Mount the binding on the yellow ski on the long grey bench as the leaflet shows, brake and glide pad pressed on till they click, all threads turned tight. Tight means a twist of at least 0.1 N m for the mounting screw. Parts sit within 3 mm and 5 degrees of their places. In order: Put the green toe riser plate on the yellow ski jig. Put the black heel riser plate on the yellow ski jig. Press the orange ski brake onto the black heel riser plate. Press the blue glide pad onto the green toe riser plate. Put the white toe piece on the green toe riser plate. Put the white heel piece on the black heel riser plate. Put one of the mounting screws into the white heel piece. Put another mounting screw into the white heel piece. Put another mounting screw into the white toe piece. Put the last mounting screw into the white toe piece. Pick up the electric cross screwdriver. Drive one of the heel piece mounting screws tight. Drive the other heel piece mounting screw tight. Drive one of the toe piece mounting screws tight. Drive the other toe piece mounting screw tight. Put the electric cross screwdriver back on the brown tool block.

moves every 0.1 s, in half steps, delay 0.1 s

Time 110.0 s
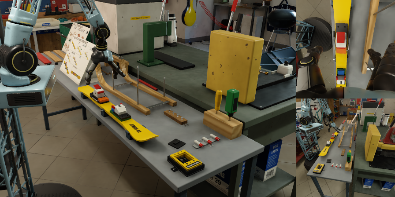C524 R440634635494599514585498553138t500418676i530623659m500579678r470620661e394468590

R612496467496500499500t500507500m500490500
R609496465496500496500t500506500m500490500e544520514
R608496466496500496500t500507500m500489500
R609496468494500497500t500507500m500489500
R611496466494500497500t500508500m500489500
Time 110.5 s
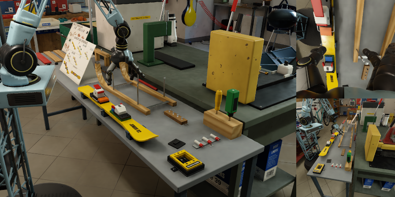C524 R471633626495599510585499553108t500430676i530623659m500561678r470620661e407474593

R611498466496500496500t500508500m500489500
R609498468496498496500t500509500m500489500
R611496466496500496500t500509500m500488496
R612498465496500496500t500509500m500488490
R609500465496500496500t500509500m500489486
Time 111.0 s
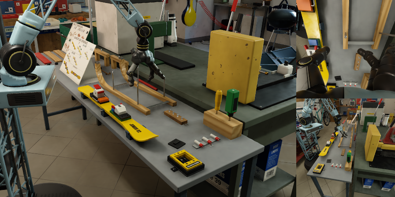C524 R496632618496600506584500554082t500440676i530623659m500545676r470620661e419480594

R608506466496500496500t500509500m500490487e557542512
R606518468496500496500t500509498m500491492
R602534469496500496500t500510493m500490496
R588556473496500496500t500511488m500491499
R571576479496500496500t500511485m500490500
